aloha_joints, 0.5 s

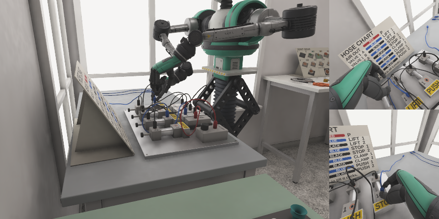R joints 90 -1 -126 104 -153 85 -1, 423 103 77, 45 46 -77, 78 -63 8, 0, tips 15 40 124, 16 62 128, 7 45 63, -10 43 56, -22 42 51. L joints 41 88 -49 115 77 -40 23, 466 329 176, 5 -15 -99, -98 18 -7, 15, tips 15 -26 124, 15 -68 125, 6 -44 74, -10 -40 66, -21 -39 59. Torso joints 350. Base. Camera 693 1118 365, -28 -91 -31, -96 29 0
[0.716, 1.533, -0.861, 2.008, 1.338, -0.699, 0.399, 0.15, 0.015, -0.026, 0.124, 0.015, -0.068, 0.125, 0.006, -0.044, 0.074, -0.010, -0.040, 0.066, -0.021, -0.039, 0.059, 1.574, -0.015, -2.194, 1.822, -2.669, 1.492, -0.018, 0.00, 0.015, 0.040, 0.124, 0.016, 0.062, 0.128, 0.007, 0.045, 0.063, -0.010, 0.043, 0.056, -0.022, 0.042, 0.051, 0.350, 0.000, 0.000, 0.000]

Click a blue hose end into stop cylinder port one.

[0.717, 1.529, -0.860, 2.003, 1.340, -0.701, 0.395, 0.15, 0.015, -0.026, 0.124, 0.015, -0.067, 0.125, 0.006, -0.044, 0.074, -0.010, -0.040, 0.066, -0.021, -0.039, 0.059, 1.548, -0.027, -2.214, 1.794, -2.682, 1.480, -0.008, 0.00, 0.019, 0.071, 0.109, 0.022, 0.026, 0.112, 0.007, 0.045, 0.063, -0.010, 0.043, 0.056, -0.022, 0.042, 0.051, 0.350, 0.000, 0.000, 0.000]
